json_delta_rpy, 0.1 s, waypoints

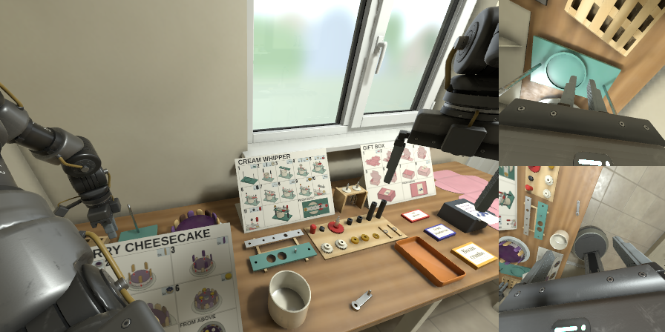R 527 1 1168, 0 0 -100, 0 -100 0, 110. L 191 700 864, 0 -1 -100, 40 91 0, 22. Base. Camera 119 59 1357, 67 57 -47, 64 -77 0

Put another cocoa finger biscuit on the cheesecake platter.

{"right": {"position": {"x": 0.4, "y": 0.0, "z": -0.2}}, "left": {"position": {"x": -98.1, "y": 44.4, "z": -1.8}, "rotation": {"roll": 0.1, "pitch": 0.0, "yaw": -13.1}}, "base": {"forward": 0.0, "left": -0.2, "turn_left": 0.0}}
